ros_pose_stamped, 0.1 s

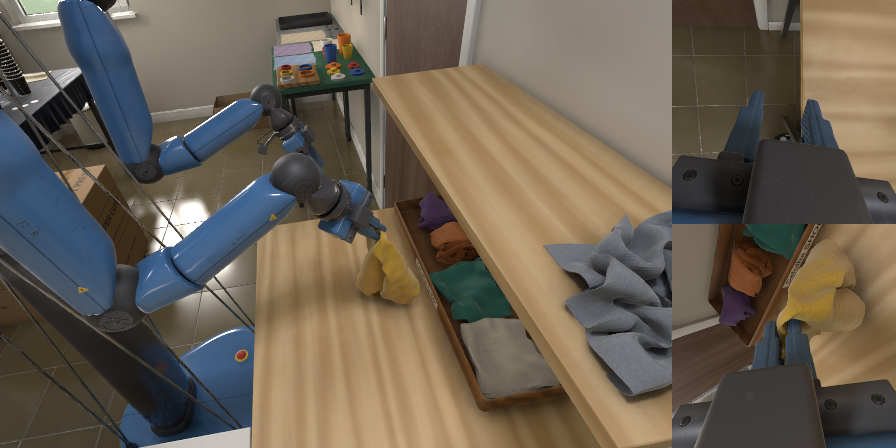R 528 -79 196, 59 22 -78, -56 -58 -59, 9. L 444 271 140, 46 -9 -88, -18 -98 0, 38. Base. Camera 417 -598 668, 5 76 -65, 99 -13 -8
right_pose: {position: {x: 0.5279, y: -0.0794, z: 0.1962}, orientation: {x: -0.858, y: 0.392, z: -0.235, w: 0.234}}
right_gripper: {position: 0.0093}
left_pose: {position: {x: 0.4443, y: 0.2713, z: 0.1395}, orientation: {x: 0.966, y: -0.085, z: 0.242, w: 0.024}}
left_gripper: {position: 0.0383}
base: {forward: 0.0000, left: 0.0000, turn_left: 0.000}

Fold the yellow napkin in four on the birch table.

right_pose: {position: {x: 0.5362, y: -0.1031, z: 0.2015}, orientation: {x: -0.823, y: 0.435, z: -0.267, w: 0.248}}
right_gripper: {position: 0.0057}
left_pose: {position: {x: 0.4442, y: 0.2715, z: 0.1397}, orientation: {x: 0.966, y: -0.085, z: 0.242, w: 0.023}}
